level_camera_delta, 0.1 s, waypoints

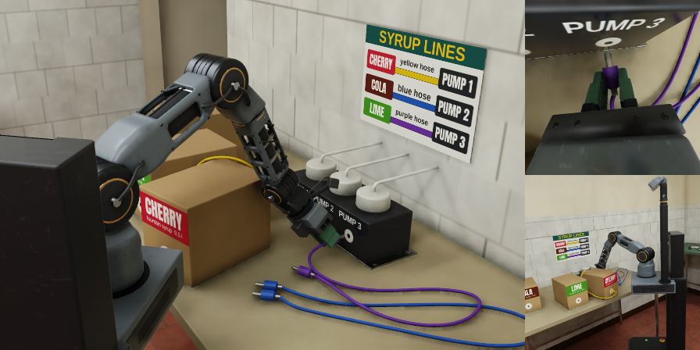R 162 694 1248, 64 77 5, 47 -34 -81, 20. Base. Camera 751, 0 39 92, 100 0 0

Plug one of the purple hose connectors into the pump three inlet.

R500498500499498501480 B500500500
